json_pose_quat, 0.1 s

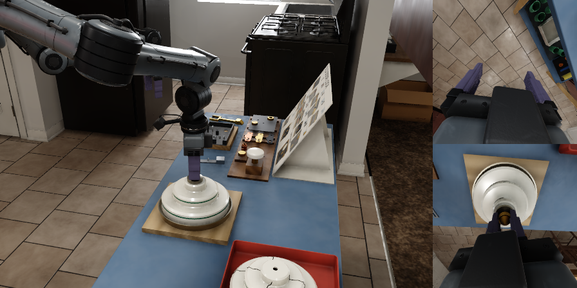R 451 -374 132, 0 0 -100, -46 -89 0, 24. L 589 271 129, 0 0 -100, 0 -100 0, 94. Base. Camera 45 -1206 684, 44 78 -45, 87 -49 1
{"right": {"position": [0.451, -0.374, 0.132], "rotation": [0.000, -0.971, 0.239, 0.001], "gripper": 0.024}, "left": {"position": [0.589, 0.271, 0.129], "rotation": [0.000, 1.000, 0.000, 0.000], "gripper": 0.094}, "base": [0.000, 0.000, 0.000]}

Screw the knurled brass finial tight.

{"right": {"position": [0.452, -0.373, 0.131], "rotation": [0.000, -0.959, 0.285, 0.001], "gripper": 0.035}}
